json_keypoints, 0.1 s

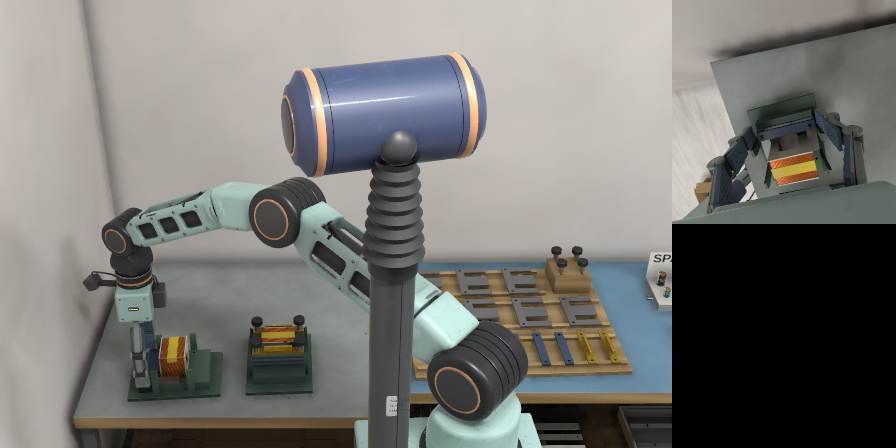R 423 531 46, 0 0 -100, 100 2 0, 102. Base. Camera -963 244 1170, 85 -4 -52, -6 -100 -1
{"arm": {"points": [423.1, 530.5, 165.8, 361.5, 529.8, 46.0, 483.9, 532.0, 45.6]}, "base": [0.0, 0.0, 0.000]}

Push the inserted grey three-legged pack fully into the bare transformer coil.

{"arm": {"points": [422.8, 536.7, 166.8, 361.2, 536.0, 47.0, 483.6, 538.2, 46.6]}, "base": [0.0, -0.1, 0.000]}
